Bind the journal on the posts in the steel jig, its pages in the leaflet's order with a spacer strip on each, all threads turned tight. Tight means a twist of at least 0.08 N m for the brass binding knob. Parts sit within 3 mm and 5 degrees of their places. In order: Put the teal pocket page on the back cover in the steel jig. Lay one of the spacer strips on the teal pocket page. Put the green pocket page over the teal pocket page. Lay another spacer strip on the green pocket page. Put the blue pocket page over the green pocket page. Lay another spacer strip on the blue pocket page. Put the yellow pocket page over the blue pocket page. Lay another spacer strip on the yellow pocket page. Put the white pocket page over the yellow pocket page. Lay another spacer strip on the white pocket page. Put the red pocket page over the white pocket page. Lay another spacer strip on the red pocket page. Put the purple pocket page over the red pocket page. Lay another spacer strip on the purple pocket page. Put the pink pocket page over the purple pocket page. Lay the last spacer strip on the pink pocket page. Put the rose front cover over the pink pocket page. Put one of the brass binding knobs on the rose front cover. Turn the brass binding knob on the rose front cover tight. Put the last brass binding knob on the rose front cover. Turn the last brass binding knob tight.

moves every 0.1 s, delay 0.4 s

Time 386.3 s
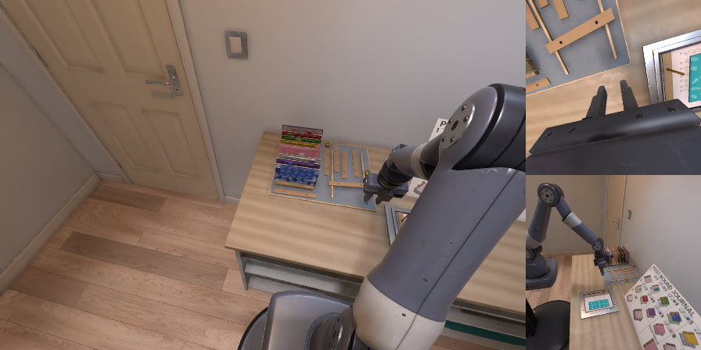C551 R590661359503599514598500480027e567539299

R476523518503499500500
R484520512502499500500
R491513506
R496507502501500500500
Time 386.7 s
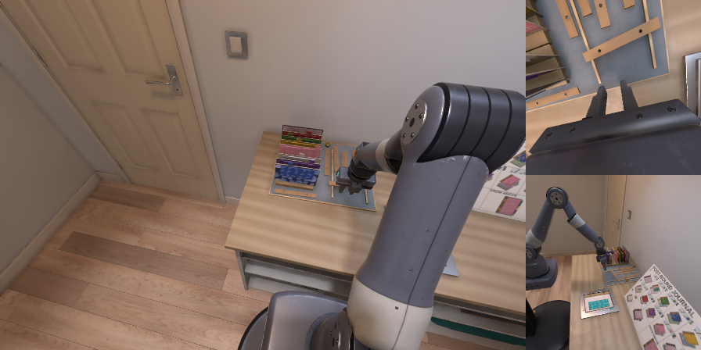C551 R576666370504598520598500480027e561542305

hold
R500499499
hold
hold
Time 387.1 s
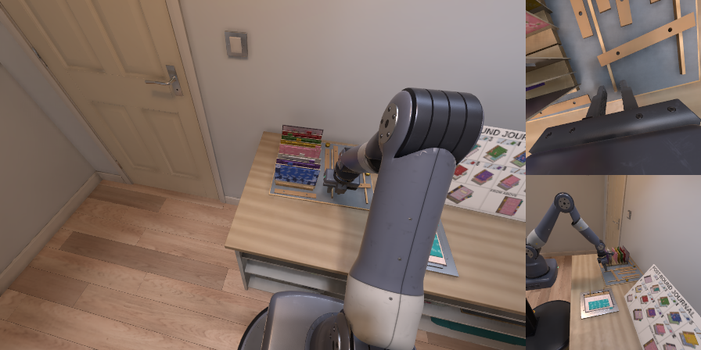C551 R570674375504597522598500481027e558547313

hold
hold
R501499498
hold
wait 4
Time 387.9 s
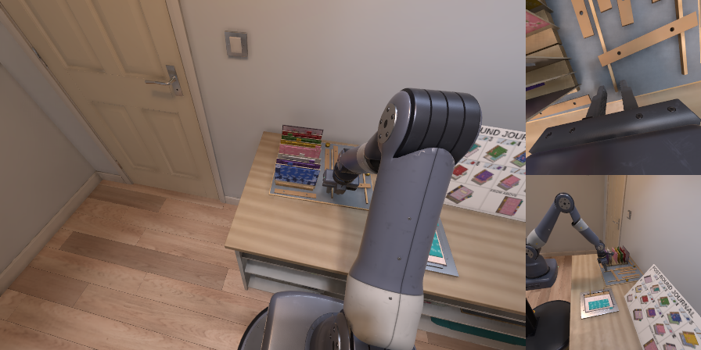C551 R570674375504597522598500481027e558547313

hold
R501506500
R502513501
R502513501
R501508500
R500504499
R500502499
hold
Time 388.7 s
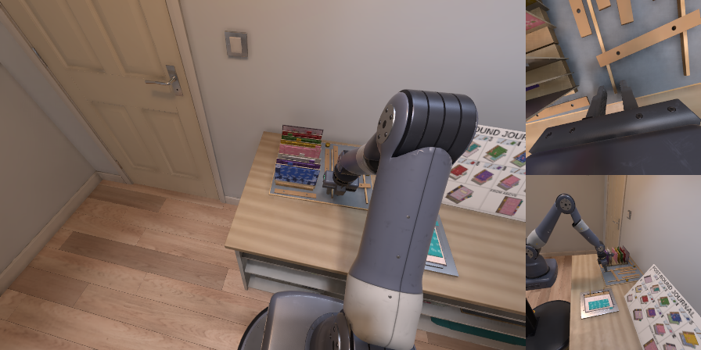C551 R570677375504597522598500481027e559550316

hold
R500499499500501500473
hold
hold
